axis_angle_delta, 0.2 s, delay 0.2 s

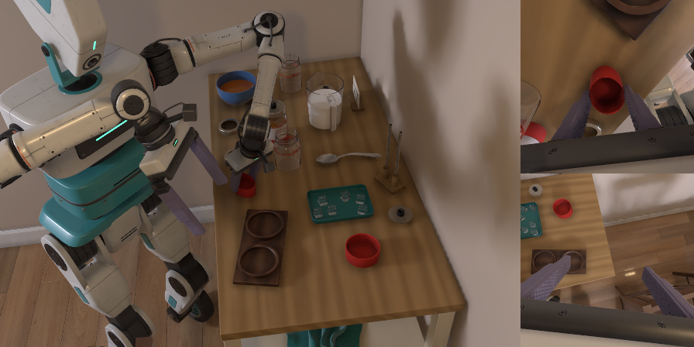R 518 -51 372, 38 18 -90, 43 -90 0, 128. L 267 284 32, -34 5 -94, -17 -99 1, 56. Base. Camera 1151 -548 1163, -52 53 -67, 76 64 -8

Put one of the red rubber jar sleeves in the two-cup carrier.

right position: 0.0 0.0 0.0
left position: 0.0 0.0 0.9; gripper: 5.6
base: 0.0 0.0 0.0
